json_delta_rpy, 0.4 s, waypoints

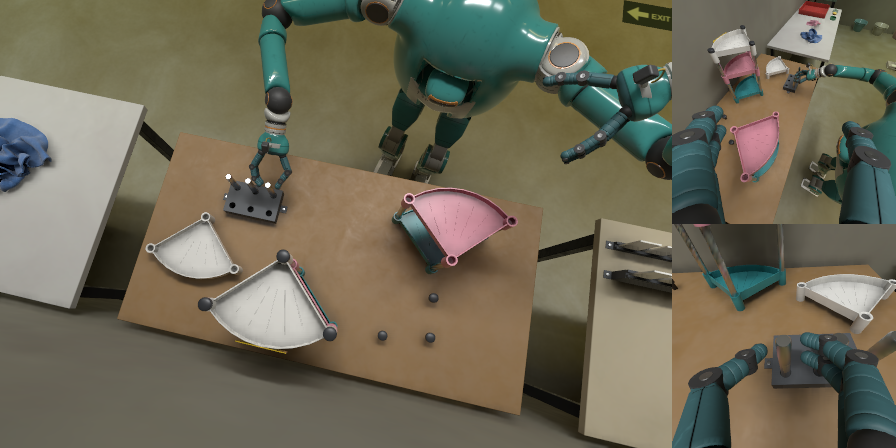R 571 -356 132, 82 18 -54, 22 -98 1, 36, tips 0 -27 145, 12 26 146, -12 26 146. L 347 206 578, 41 -70 -58, -86 -51 0, 126, tips 0 75 145, 12 -74 147, -12 -74 147. Base. Camera 817 -18 1208, -19 -10 -98, -41 91 -1

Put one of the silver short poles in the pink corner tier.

{"right": {"position": {"x": 3.2, "y": 0.3, "z": -2.9}, "grip": 0.19, "thumb": {"thumb_x": 0.0, "thumb_y": 6.5, "thumb_z": 0.0}, "index": {"index_x": 0.0, "index_y": -6.4, "index_z": 0.0}, "middle": {"middle_x": 0.0, "middle_y": -6.3, "middle_z": 0.0}}, "left": {"position": {"x": -0.5, "y": 0.0, "z": 0.2}}}
